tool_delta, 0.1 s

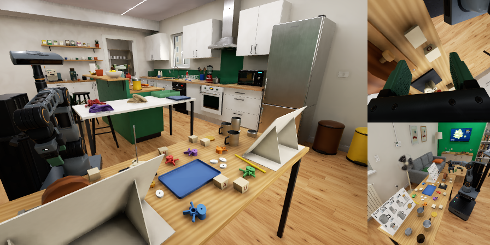R -494 332 597, -5 92 38, -37 -37 85, 66. Base. Camera 1286, 0 32 95, 100 0 0

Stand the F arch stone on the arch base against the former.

R510498509489494535500 B500500500
